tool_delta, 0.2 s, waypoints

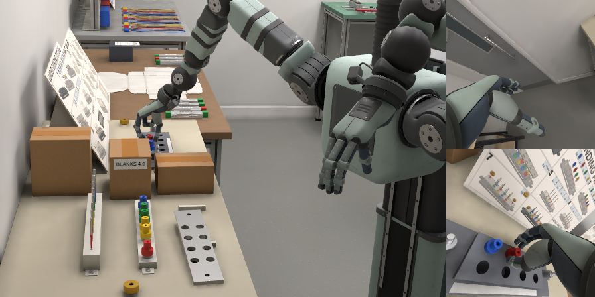R -183 666 1982, 1 100 0, -96 1 27, 26, tips 13 20 105, 20 59 106, 5 59 105, -9 34 55. L 195 387 1010, 0 100 0, 72 0 69, 81, tips 13 10 103, 18 -89 104, 3 -89 105, -11 -90 102. Base. Camera 718, 1 33 94, 100 -4 0

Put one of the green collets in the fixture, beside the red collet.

R502499490t500499500i500500500m500501500r500500500 L500500500500500500500 B500500500
